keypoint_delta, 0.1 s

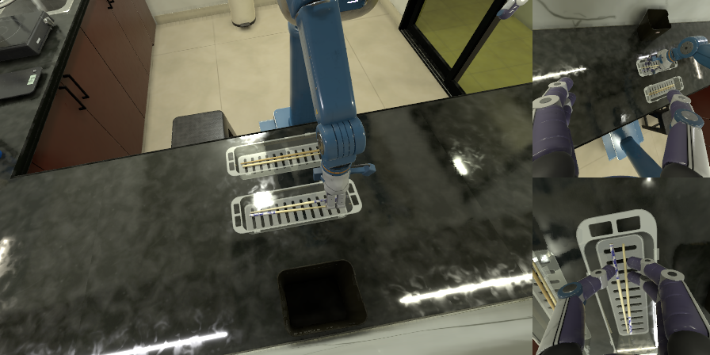R 117 609 291, 7 100 0, 5 0 -100, 16, tips 0 -17 146, 12 16 147, -12 16 147. L 434 274 421, -35 82 -45, -94 -30 18, 126, tips 0 75 145, 12 -74 147, -12 -74 147. Camera 668, -7 86 50, 100 8 0

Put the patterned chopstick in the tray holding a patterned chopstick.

R501454508499500504500501496t500501500i500501500m500499500 L500500501
